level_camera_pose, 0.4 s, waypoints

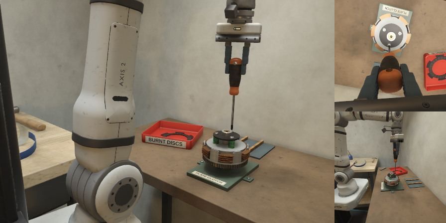R 188 92 780, -1 100 -1, -92 0 39, 31. Camera 384, 0 26 96, 100 -2 0
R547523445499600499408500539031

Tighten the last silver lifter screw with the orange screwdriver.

R546523444500600499414500449000
